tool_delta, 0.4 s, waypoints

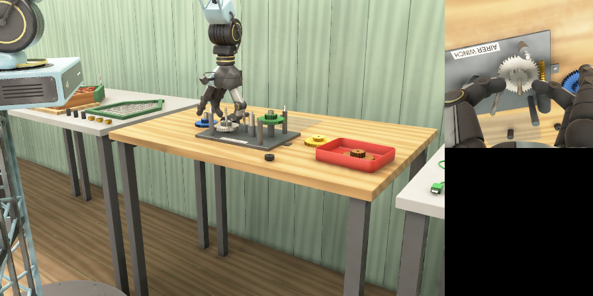R 1 325 1350, -2 100 3, -62 -4 79, 43, tips 0 -34 158, 30 111 168, 0 32 160, -30 109 169. Base. Camera 387, -1 30 95, 100 3 0

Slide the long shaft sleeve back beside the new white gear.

R490465442499499536501t500499500i500513490m500500500r500514489 B500500500
